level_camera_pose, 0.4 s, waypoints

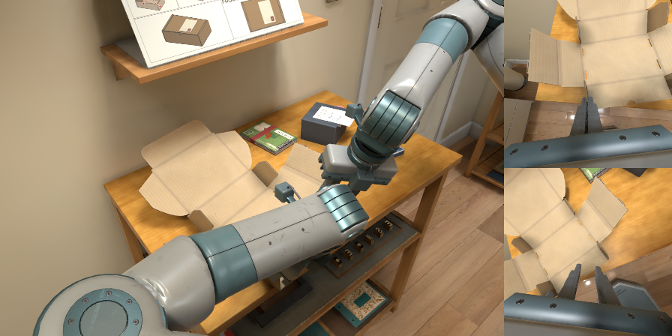R 143 559 572, -25 94 23, 97 24 10, 34. L 26 623 452, -32 91 28, 66 0 75, 2. Base. Camera 668, -2 62 78, 100 3 0
R536640393475594523597524510034 L506656363468591528566500575002 B500500500

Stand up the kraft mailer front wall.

R532642390469592525593534489034 L504653365486598512566500575000
